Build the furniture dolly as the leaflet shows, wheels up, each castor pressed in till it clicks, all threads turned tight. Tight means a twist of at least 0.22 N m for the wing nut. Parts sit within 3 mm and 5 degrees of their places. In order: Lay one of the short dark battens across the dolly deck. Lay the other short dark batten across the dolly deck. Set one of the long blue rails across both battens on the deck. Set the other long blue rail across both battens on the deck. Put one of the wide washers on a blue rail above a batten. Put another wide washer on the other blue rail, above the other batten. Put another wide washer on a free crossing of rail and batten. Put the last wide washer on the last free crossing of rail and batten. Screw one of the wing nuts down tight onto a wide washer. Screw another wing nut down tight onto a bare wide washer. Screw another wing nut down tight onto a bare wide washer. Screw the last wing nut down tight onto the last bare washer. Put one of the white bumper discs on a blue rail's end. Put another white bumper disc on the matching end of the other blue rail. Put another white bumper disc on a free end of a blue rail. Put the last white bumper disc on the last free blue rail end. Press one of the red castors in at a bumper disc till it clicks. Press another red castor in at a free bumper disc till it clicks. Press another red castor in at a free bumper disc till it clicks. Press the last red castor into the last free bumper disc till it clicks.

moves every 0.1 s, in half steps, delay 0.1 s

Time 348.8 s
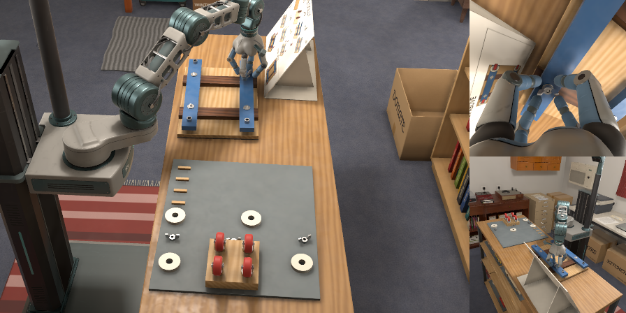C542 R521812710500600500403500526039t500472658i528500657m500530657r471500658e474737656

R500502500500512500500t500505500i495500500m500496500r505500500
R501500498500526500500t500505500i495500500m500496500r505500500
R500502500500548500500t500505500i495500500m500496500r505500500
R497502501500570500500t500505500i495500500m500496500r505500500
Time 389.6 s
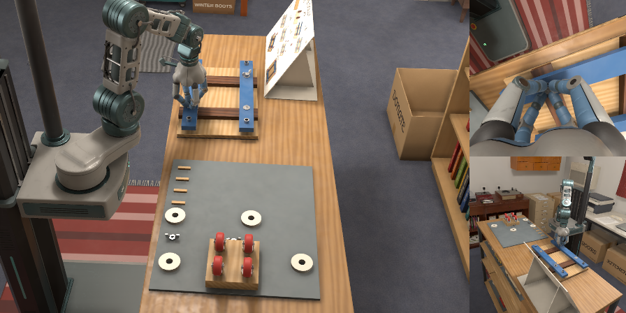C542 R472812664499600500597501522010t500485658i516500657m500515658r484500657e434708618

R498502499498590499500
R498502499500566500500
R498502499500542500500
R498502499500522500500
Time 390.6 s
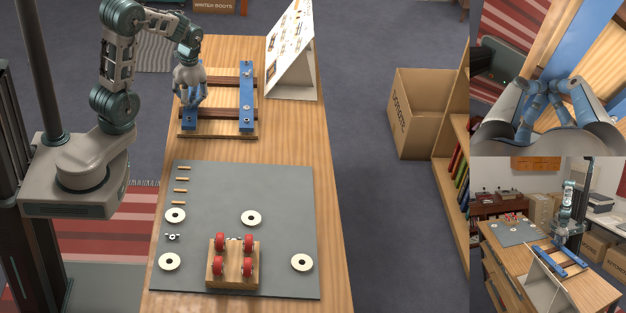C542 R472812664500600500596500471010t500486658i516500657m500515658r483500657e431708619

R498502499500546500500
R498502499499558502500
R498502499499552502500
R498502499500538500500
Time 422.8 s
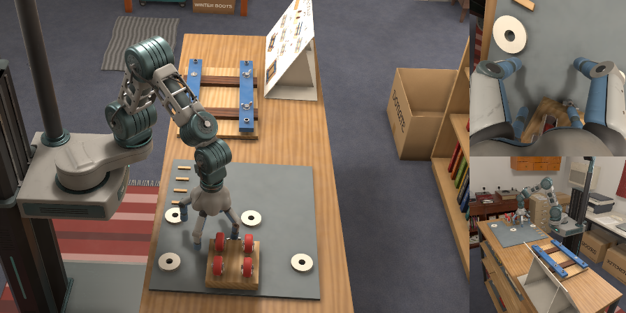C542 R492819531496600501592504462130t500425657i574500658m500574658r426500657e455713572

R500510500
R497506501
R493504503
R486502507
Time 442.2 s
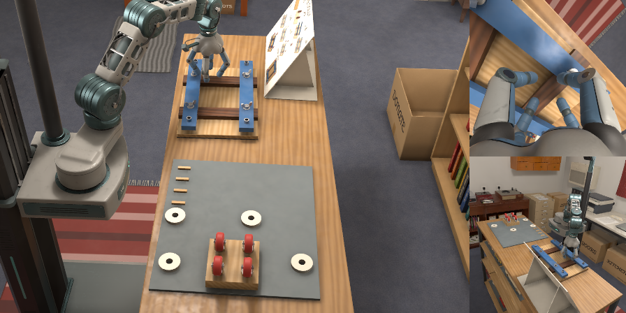C542 R484809705500600501509499600058t500462657i535500657m500539657r461500658e440727651

R458504528498484499500i503500501
R474504548498484499500
R499504557500484500500i506500502
R521504556500484500500i506500502
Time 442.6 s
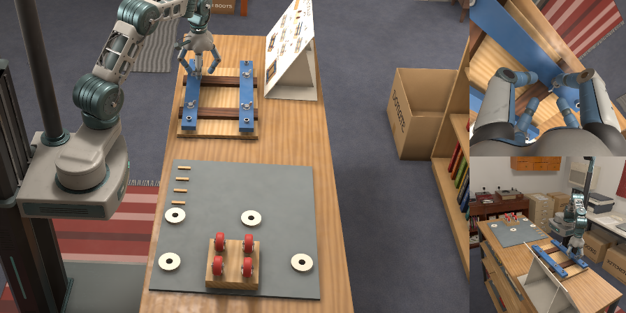C542 R478810713500600500497500600058t500462657i537500657m500539657r461500658e438730655

R538502541500484500500i504500501
R548504518502486501500
R543502489502486501500i498500499
R533502467502486501500i495500498
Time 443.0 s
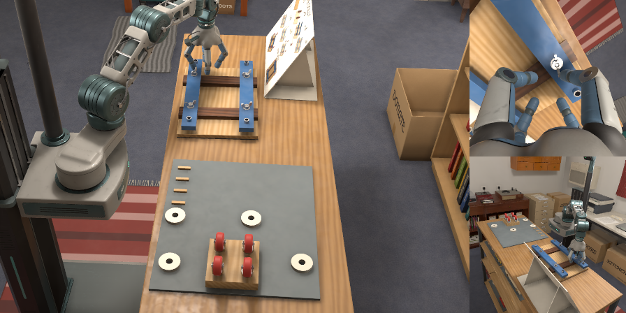C542 R486810718499600499485500599058t500462657i544500659m500539657r461500658e446738659

R510502454501484498500i494500498
R490500449501484498500i494500498
R466502460500484500500i497500499
R454504483500484500500i500500501
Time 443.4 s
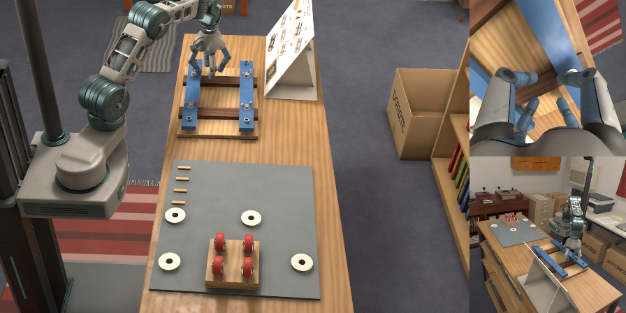C542 R485810709500600501474499597058t500462657i535500656m500539657r461500658e443729652

R454504513498484499500i503500501
R459504531497486501500i505500502e475510520
R462510523499490502500i506500502
R462514504500496500500i507500502
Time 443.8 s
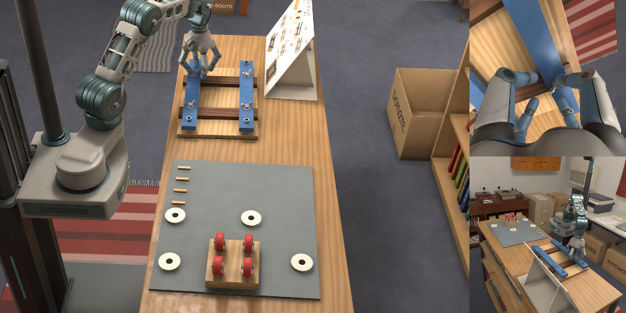C542 R476811712499600499464500593058t500462657i536500657m500539657r461500658e438729654

R475508494
Ri501500500
hold
Ri499500500
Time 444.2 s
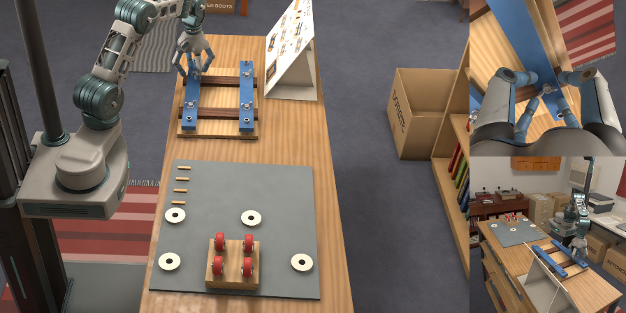C542 R473811711500600500464500593058t500462657i539500658m500539657r461500658e435727654

hold
hold
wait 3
R500502500500490500500t500505500i495500500m500496500r505500500
R500502500500476500500
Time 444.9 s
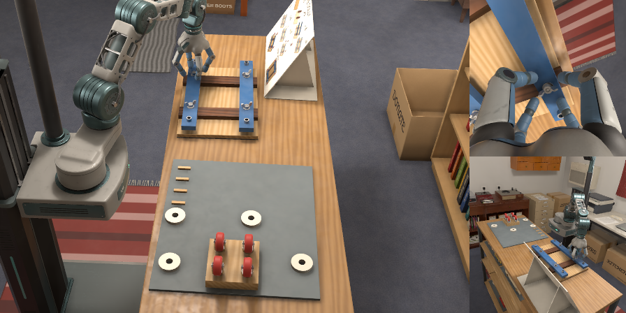C542 R473811711500600500462500592057t500463657i538500658m500538657r462500658e435727654

R498504499500458500500t500505500i494500500m500496500r505500500
R499504497500448500500t500505500i494500500m500496500r505500500
R501502498500454500500t500505500i495500500m500496500r505500500
R501502498500468500500t500505500i494500500m500496500r505500500
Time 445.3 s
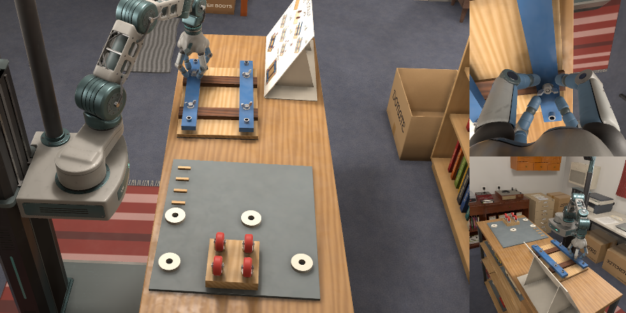C542 R473812711500600500434500575044t500470657i531500658m500533657r469500658e436727653

R500502500500484500500t500505500i495500500m500496500r505500500
Rt500505500i495500500m500496500r505500500
Rt500505500i494500500m500496500r505500500
Rt500505500i495500500m500496500r505500500
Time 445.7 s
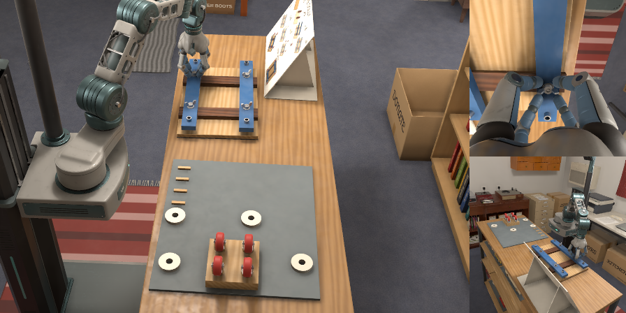C542 R473812711500600500429500570034t500476657i525500658m500528657r474500658e437727653

Rt500505500i494500500m500496500r505500500
Rt500505500i494500500m500496500r505500500
Rt500505500i494500500m500496500r505500500
R498502499500502500500t500505500i494500500m500496500r505500500
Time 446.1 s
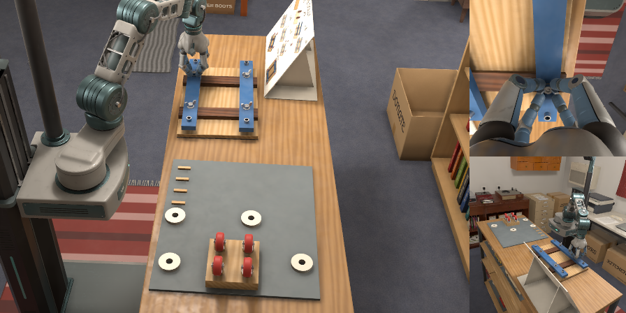C542 R473812711500600500429500570023t500482657i518500658m500524657r480500658e437727653

R498502499500510500500t500505500i494500500m500496501r506500500
R500502500502524501500t500500499i500500499m500496501r506500500
R500504500500548500500t500499499m500495500r501500499
R500504500500570500500m500494500r500500499
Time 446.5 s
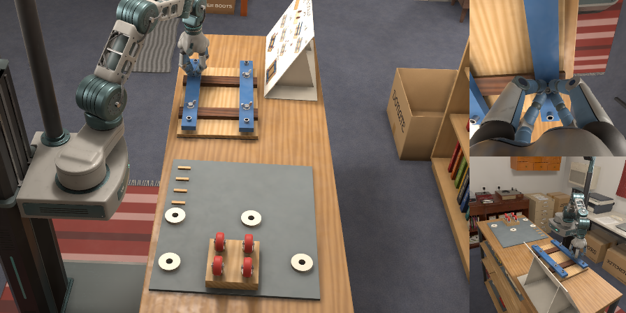C542 R473812711500600500444500583017t500483657i517500658m500519658r484500659e436727653

R498502499500588500500m500494500
R498502499500598500500i499500500m500494500e486504503
R501502498500602500500t500503499i494500498m500495497r507500497
R501502498500602500500t500506497i488500494m500489493r513500494
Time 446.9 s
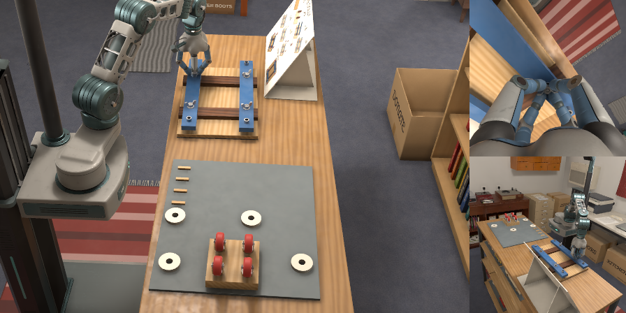C542 R473812711500600500509500600014t500483657i517500658m500516659r483500658e434728654

R501502498500602500500t500509495i484500492m500485490r518500491
R501502498500602500500t500508496r516500492
R498502499500602500500i485500492
R498502499500602500500m500487493
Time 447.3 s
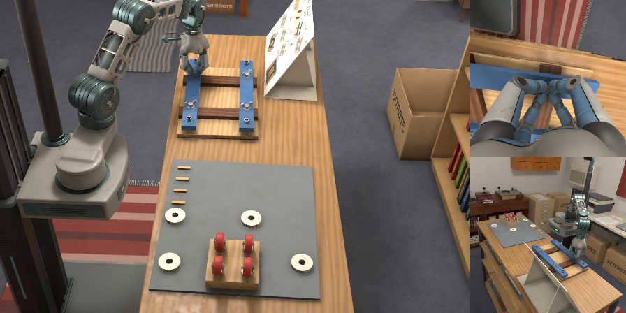C542 R473812711500600500575500567010t500485656i516500657m500515657r484500657e433728654

R500502500500602500500e489506502
R500502500500602500500
R501502498500596500500
R501502498500584500500
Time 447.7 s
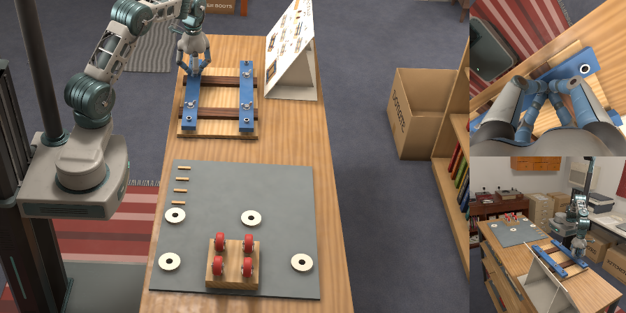C542 R473812711500600500600500501010t500485656i516500657m500515657r484500658e432730655

R501502498500562500500
R500502500500540500500
R500502500500522500500t500506497m500488494r517501491
hold
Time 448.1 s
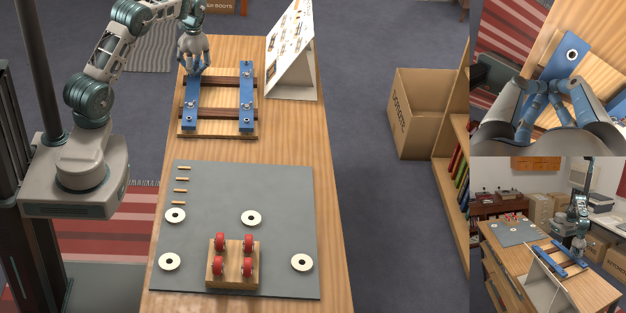C542 R473812711500600500596500471010t500485656i517500657m500515657r484500658e432730655

hold
hold
Ri483501491
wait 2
Rt500503499i491500496m500494497r509500496
Rt500501500i501500500m500500499r501500500
R500500500t500498500i502500500m500502500r498500500
Rt500496500i504500500m500504500r496500500
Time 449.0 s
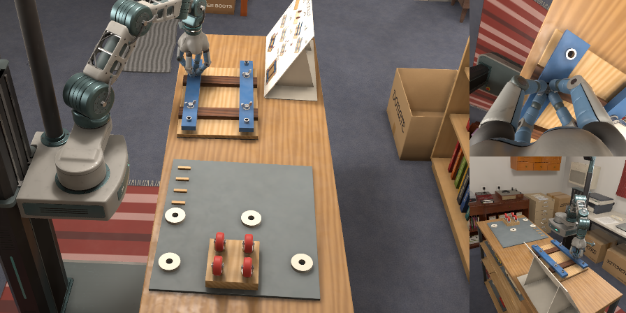C542 R473812711500600500596500471013t500484656i518500658m500516657r483500658e432730655

R500502500t500490500i509500500m500510500r489500499
Rt500490501i510500500r489500499
Rt500494501i508500500r490500499
Ri503500500m500503501r497500500
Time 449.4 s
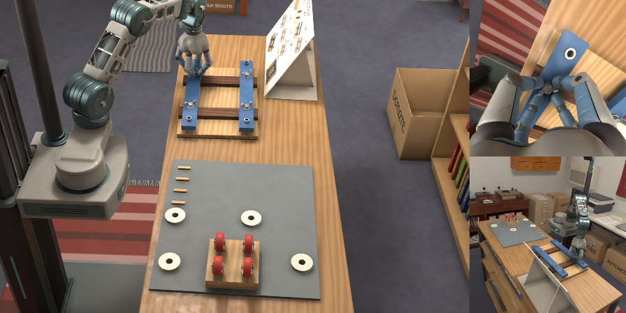C542 R473812711500600500595500469032t500474657i528500658m500525657r472500657e432730655

Ri499500499r501500500
hold
Ri498500500r502500500
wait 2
R501486498t500487500i512500500m500512500r488500500
R502468497t500480500i519500500m500519500r481500500
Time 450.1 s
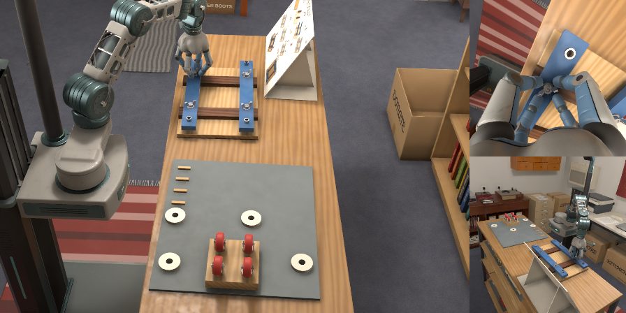C542 R473811711500600500595500469034t500473657i527500658m500527658r473500657e431730655

R510454485
R519450467t500492500
R542460434e504472460
R563472405e512470448
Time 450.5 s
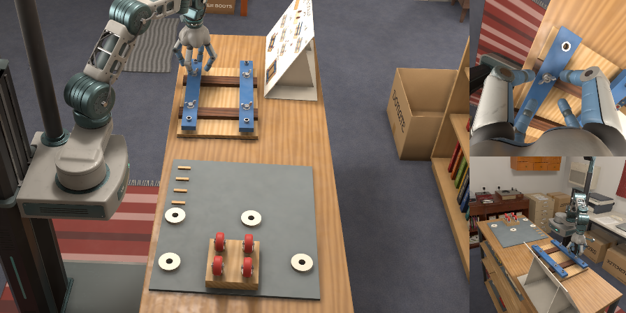C542 R476801707500600500595500469071t500455657i545500658m500544658r455500657e432725650

R569478388e516470441
R567480384500500500500e514470440
R558486380e509472442
R548490376e505474444
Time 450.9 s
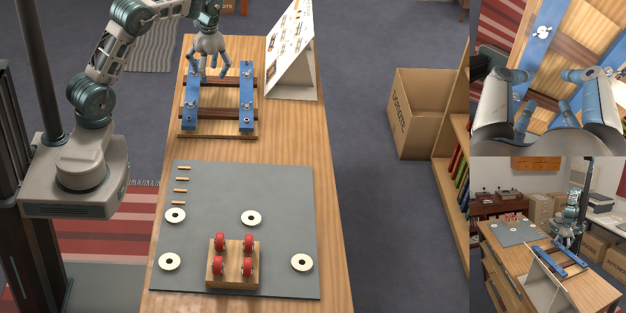C542 R491796683500600501595500469072t500455657i545500658m500545658r454500657e435719637

R540494371e499476445
R532498368
R527500368
R525502369
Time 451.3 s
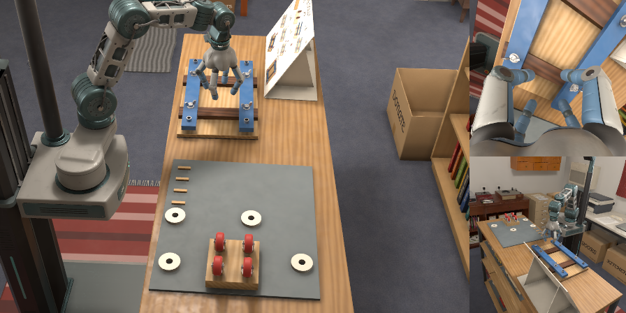C542 R498795655500600501595500469072t500455657i545500658m500545658r454500657e434714625

R521502366
R517502366
R514502367
R508502368
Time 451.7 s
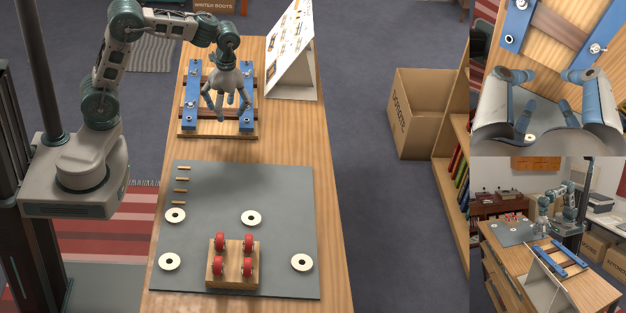C542 R503795627500600501595500469072t500455657i545500658m500545658r454500657e434711615

R501502365
R496502365
R491502366
R485502367
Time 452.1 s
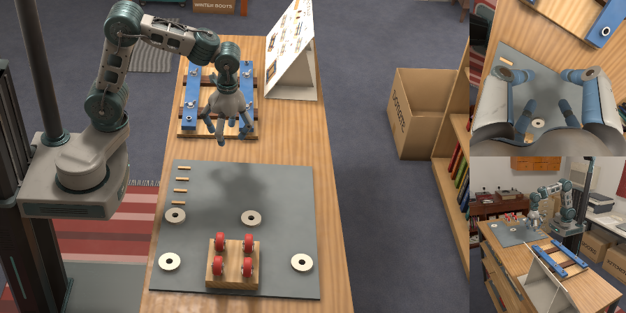C542 R503795598500600501595500469072t500455657i545500658m500545658r454500657e435709607

R478502367
R472502369
R469504371e512506467
R463508372
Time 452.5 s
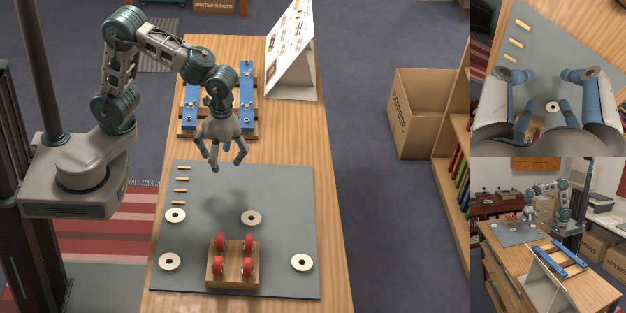C542 R498795569500600501595500469072t500455657i545500658m500545658r454500657e437709599

R456512375
R455518374
R451524376
R445526382
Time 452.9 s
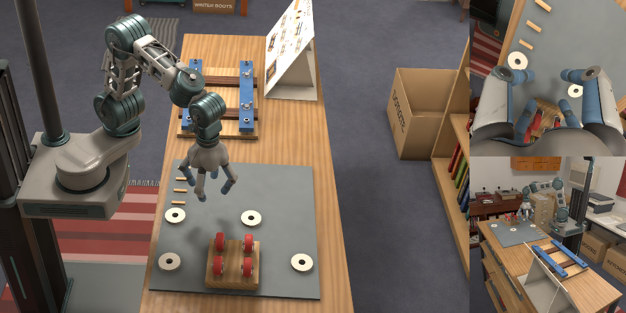C542 R489798542500600501595500469072t500455657i545500658m500545658r454500657e441710588

R441532384
R436536388
R435540397
R439540409
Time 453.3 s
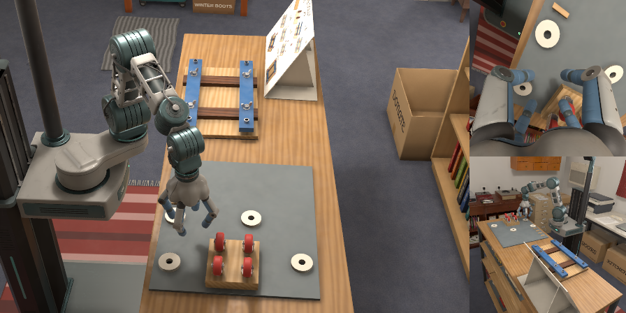C542 R476804518500600501595500469072t500455657i545500658m500545658r454500657e444712574

R454532435e499518454
R471522460
R486510484
hold
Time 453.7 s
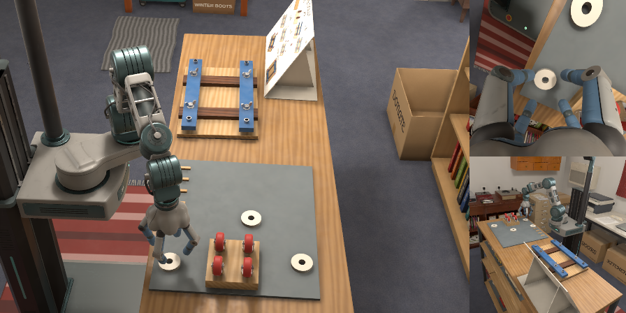C542 R467810506500600501595500469072t500455657i545500658m500545658r454500657e444715566

hold
hold
hold
hold
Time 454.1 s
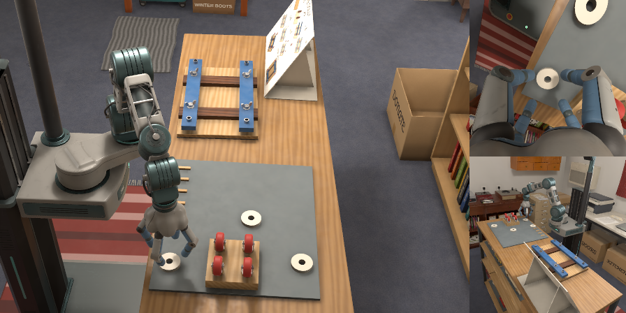C542 R467810505500600500595500469072t500455657i545500658m500545658r454500657e444715566

R500516500
R500534500
R500550500499498502500
R500556500
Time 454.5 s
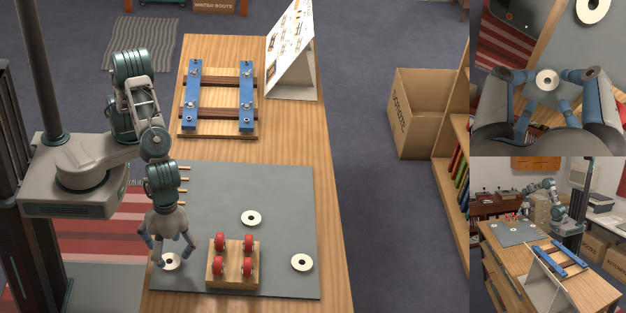C542 R467815505500600500595500469072t500455657i545500658m500545658r454500657e445716564

R499548502
R500532500
R500516500
hold
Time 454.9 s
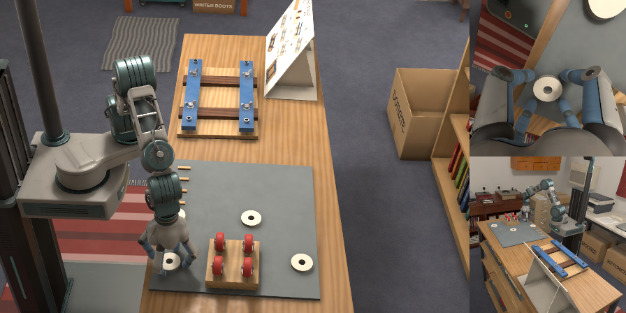C542 R467823505499600500595501470072t500455657i545500658m500545658r454500657e446718561

hold
Rt500505500i495500500m500495500r505500500
hold
Rt500505500i495500500m500494500r505500500
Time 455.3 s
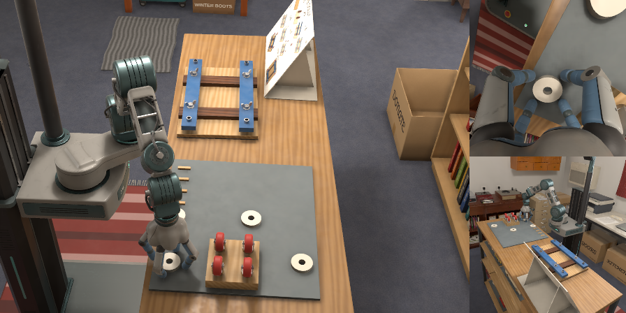C542 R467823505500600500595500470065t500458657i542500658m500542658r457500657e446718561

Rt500505500i495500500m500494500r505500500
Rt500505500i495500500m500494500r505500500
Rt500505500i495500500m500494500r505500500
Rt500505500i495500500m500494500r505500500
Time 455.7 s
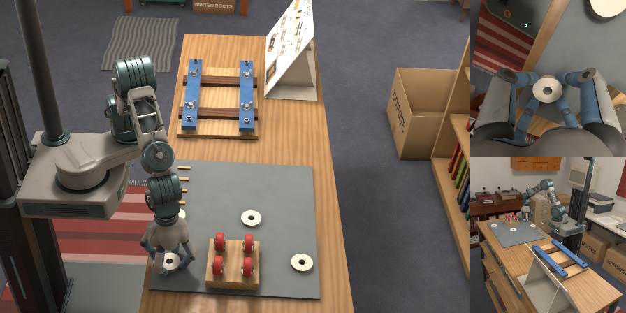C542 R467823505500600500595500470054t500464658i537500658m500537658r463500657e446718561

Rt500499500i495500500m500499500r500500501
Rt500503499i496500499m500494498r504500499
Rt500505498i494500497m500492497r507500497
hold
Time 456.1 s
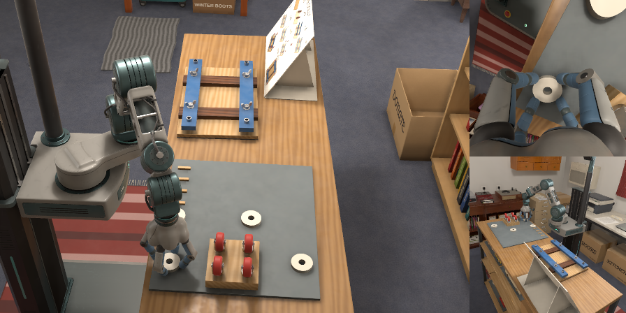C542 R467823505500600500595500470052t500465657i535500658m500536658r464500658e446718561

Rt500504499r506500498
hold
Ri495500499
hold
R500500500
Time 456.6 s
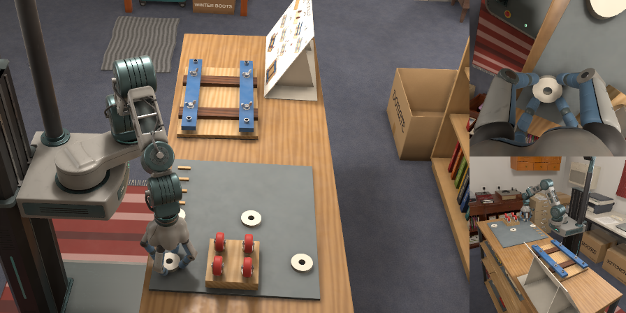C542 R467823505499600500595500470052t500465657i535500657m500536657r464500657e446718561

R500488500
R502472501
R513456518
R529444540
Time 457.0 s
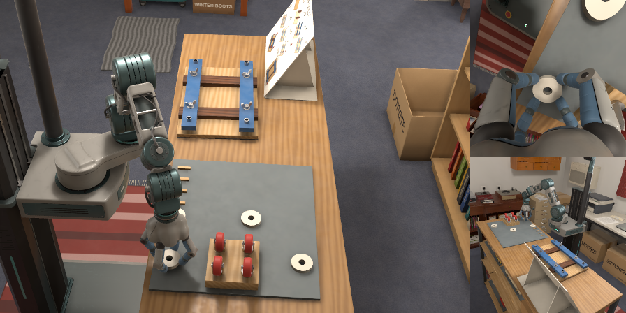C542 R468817507499600500595500470052t500465657i535500657m500536657r464500657e446716565

R548442566
R560448588
R559460604
R553470610
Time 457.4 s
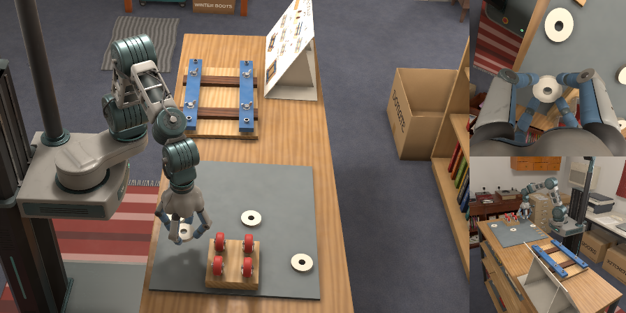C542 R479806524499600499595500470052t500465657i535500657m500536657r464500657e444711580

R544484616
R537496621
R530500624
R527500624501498498500
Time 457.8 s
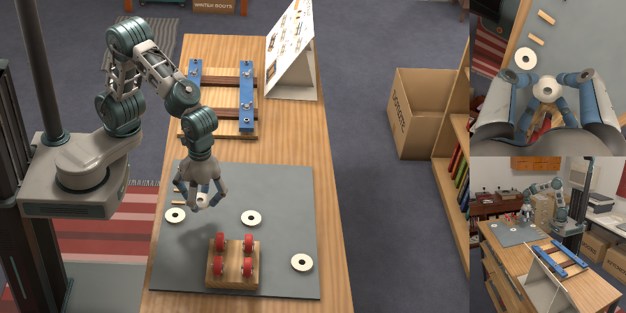C542 R487803550499600499595500470052t500465657i535500657m500536657r464500657e439709594

R522500626
R516498627502498501500
R509496627
R500496626
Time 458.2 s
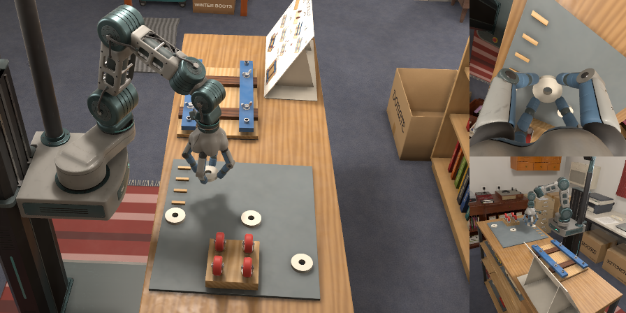C542 R491802577499600499596501471052t500465657i535500657m500536657r464500657e432708604

R493492626
R486490626
R480490625
R474490623502498501500e453502532
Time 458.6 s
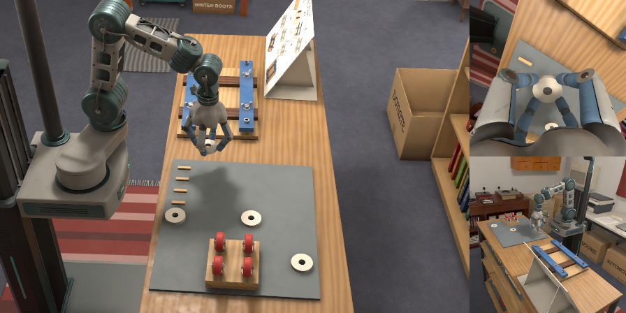C542 R488800604499600499596501471052t500465657i535500657m500536657r464500657e423707611

R467488622
R460488619
R456490610501498498500
R458490596
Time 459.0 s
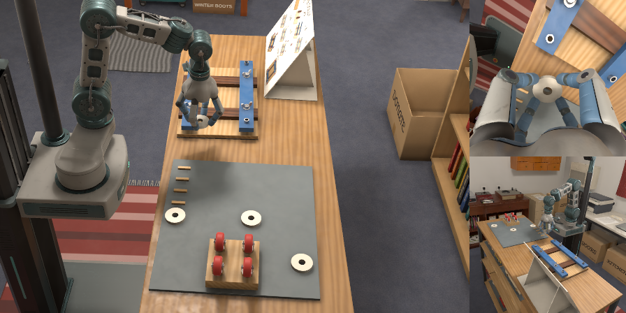C542 R480797630499600499596500472052t500465657i535500657m500536657r464500657e414708617

R464492572
R478496543
R491500518i495499499m499494499
hold
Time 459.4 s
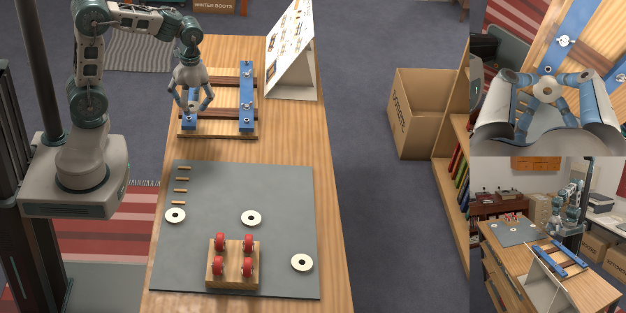C542 R474796640500600499596500472052t500465657i535500657m500536657r464500657e411707619

R503502499502500501500
hold
R501502498
Ri495499498m499493498r506499498
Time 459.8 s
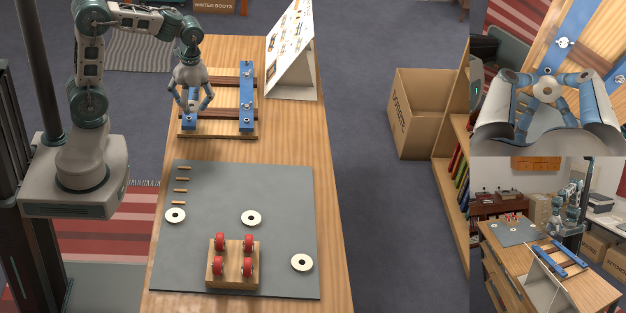C542 R475796641499600500596501472052t500465657i535500657m500536658r464500657e411707619

hold
hold
hold
R497514505
R492526512
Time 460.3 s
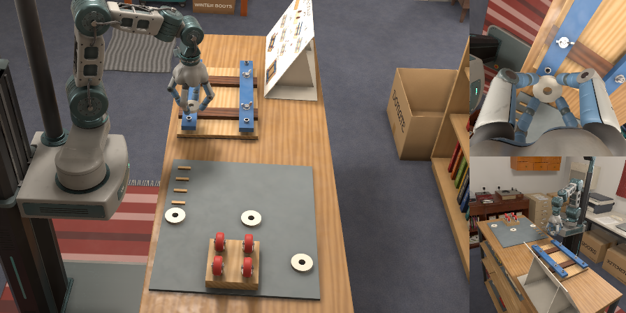C542 R474797641499600500596501472052t500465657i535500657m500536658r464500657e411707619

R487544520
R488556523
R493552515i495499499m499494498
R497536505
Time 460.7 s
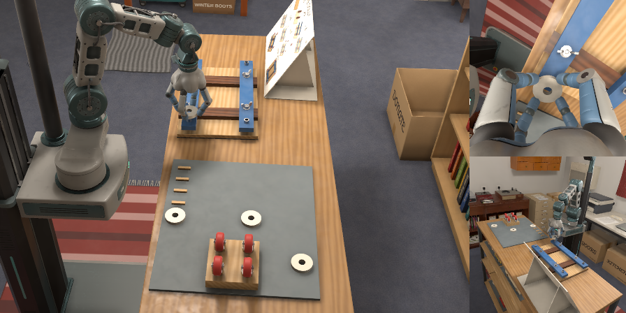C542 R472807645499600500596501472052t500465657i535500657m500536658r464500657e414709621

R497518501
hold
R500502500
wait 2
Ri495499498m499494498r506499498
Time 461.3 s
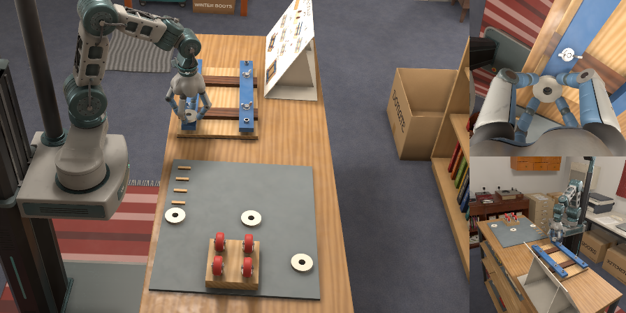C542 R472809645499600500596501472052t500465657i535500657m500536658r464500657e415709621

R501504498498500499500i495499498m499494498r506499498
Ri495499498m499494498r506499498
R501506498i495499499m499494498r506499498
R502504501i496499499m499494498r506499498
Ri496499499m499494499
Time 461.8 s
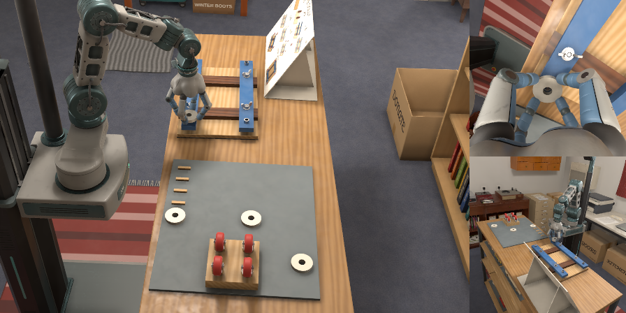C542 R472809645500600499596500472052t500465657i535500657m500536657r464500657e415709622

R499502502i495499499m499494499r506499499
Ri495499499m499494499r506499499
R498504499i495499499m499494498r506499499
Ri495499499m499494498r507499498
